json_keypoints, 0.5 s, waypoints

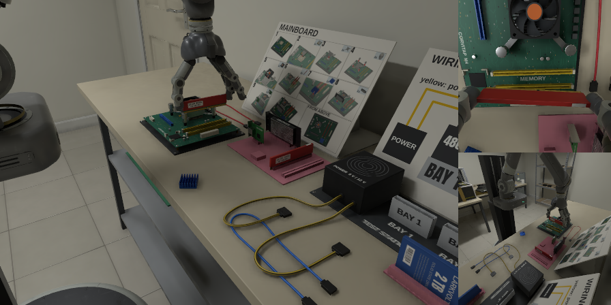R 551 78 109, 0 0 -100, 100 -5 0, 126, tips 0 -77 176, 30 95 176, 0 73 179, -30 100 175. Camera 143 -760 434, 44 76 -47, 86 -51 -2
{"arm": {"points": [551.0, 78.4, 229.2, 478.4, 82.1, 109.0, 624.4, 74.6, 109.5], "thumb": [0.0, -76.9, 176.2], "index": [30.3, 95.2, 175.9], "middle": [0.0, 72.6, 178.6], "ring": [-30.3, 99.7, 174.8]}}

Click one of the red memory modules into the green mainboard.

{"arm": {"points": [549.2, 86.3, 196.9, 484.3, 84.4, 76.5, 615.4, 87.9, 77.2], "thumb": [0.0, -61.7, 178.3], "index": [30.3, 94.9, 176.0], "middle": [0.0, 49.5, 180.1], "ring": [-30.3, 99.4, 174.9]}}
